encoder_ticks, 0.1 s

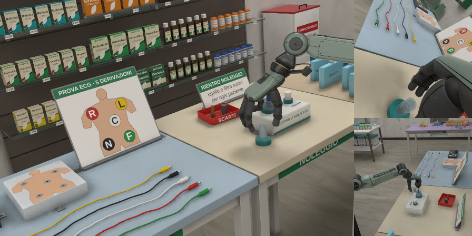R joints -33 0 100 18 -68 -30, 440 327 928, 0 0 -100, 47 88 0, 60, tips 20 16 149, 31 96 150, 8 94 150, -14 48 80. Torso joints 823. Base. Camera -395 1202 1452, 77 -51 -37, -59 -80 -12
1669,2052,3190,2252,1269,1703,60,20,16,149,31,96,150,8,94,150,-14,48,80,823,0,0,2048

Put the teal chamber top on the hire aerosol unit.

1670,2050,3140,2260,1320,1684,52,20,20,149,31,91,150,8,89,150,-14,48,80,823,0,0,2048
